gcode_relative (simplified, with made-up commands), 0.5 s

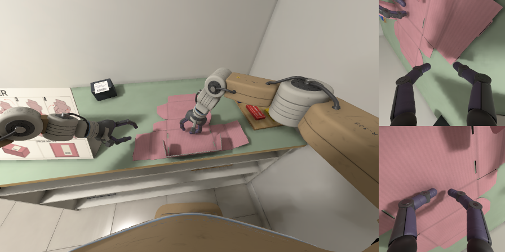R 480 -6 23, 11 32 -94, 30 89 34, 22, tips 0 -18 145, 0 20 147. L 447 253 61, 44 -50 -74, -49 55 -67, 46, tips 0 32 146, 0 -31 147. Base. Head -2 51. Camera 98 0 528, 63 -2 -78, -3 -100 0

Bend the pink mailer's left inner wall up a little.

T1 G91 G1 X0.3 Y0.2 Z-1.0 A0.0 B0.0 C0.0 S44.1
T2 G91 G1 X1.3 Y-5.5 Z-27.9 A0.0 B0.0 C0.0 S46.3
